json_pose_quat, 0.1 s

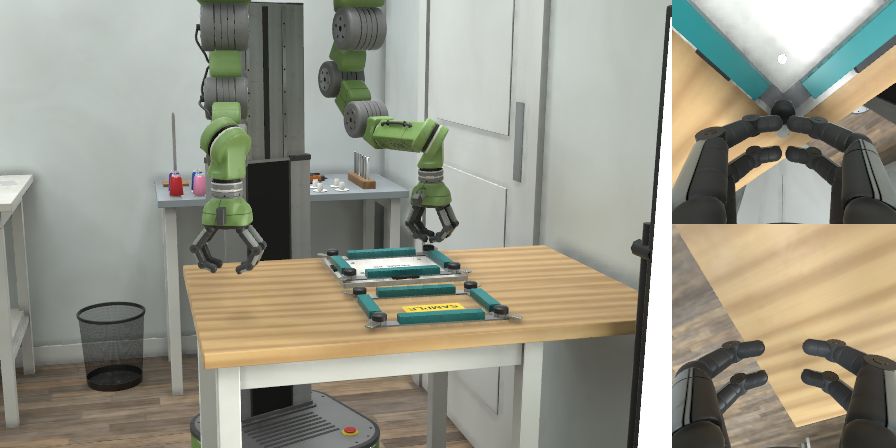R 503 -422 75, 0 0 -100, 69 73 0, 37, tips 18 -26 130, 18 26 131, -18 26 131, -18 -26 130. L 417 172 41, -3 8 -100, -92 -39 0, 3, tips 18 10 131, 18 -9 131, -18 -9 130, -18 10 130. Base. Camera 1958 -1178 509, -80 56 -20, 57 82 0
{"right": {"position": [0.503, -0.422, 0.075], "rotation": [0.001, -0.370, -0.929, 0.000], "gripper": 0.037, "thumb": [0.018, -0.026, 0.130], "index": [0.018, 0.026, 0.131], "middle": [-0.018, 0.026, 0.131], "ring": [-0.018, -0.026, 0.130]}, "left": {"position": [0.417, 0.172, 0.041], "rotation": [0.024, -0.834, 0.550, 0.036], "gripper": 0.003, "thumb": [0.018, 0.010, 0.131], "index": [0.018, -0.009, 0.131], "middle": [-0.018, -0.009, 0.130], "ring": [-0.018, 0.010, 0.130]}, "base": [0.000, 0.000, 0.000]}

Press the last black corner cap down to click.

{"right": {"position": [0.504, -0.422, 0.074], "ring": [-0.018, -0.025, 0.130]}, "left": {"position": [0.418, 0.172, 0.041], "gripper": 0.004, "index": [0.018, -0.010, 0.131], "middle": [-0.018, -0.010, 0.131]}}
